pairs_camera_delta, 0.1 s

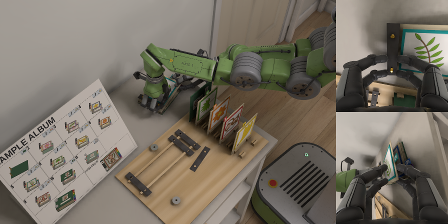R 40 -117 1562, -88 38 27, 39 27 88, 18, tips 19 -17 146, 18 17 147, -18 17 147, -18 -17 146. L -44 -27 1520, 1 62 79, 53 -67 52, 16, tips 18 16 130, 18 -16 130, -18 -16 130, -18 16 130. Base. Camera 1236, -1 -59 -80

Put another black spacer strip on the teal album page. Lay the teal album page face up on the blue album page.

R: position x=+20 y=-6 z=+0 rotation rx=+0.6 ry=+1.9 rz=-0.6 grip=+1 index index_x=+0 index_y=+0 index_z=+0 middle middle_x=+0 middle_y=+0 middle_z=+0 ring ring_x=+0 ring_y=+0 ring_z=+0 | L: position x=-1 y=+4 z=+5 rotation rx=+0.0 ry=-0.1 rz=+0.1 grip=-15 thumb thumb_x=+0 thumb_y=-3 thumb_z=-2 index index_x=+0 index_y=+7 index_z=-3 middle middle_x=+0 middle_y=+8 middle_z=-3 ring ring_x=+0 ring_y=-7 ring_z=-3 | base forward=+0 left=+0 turn_left=+0.0
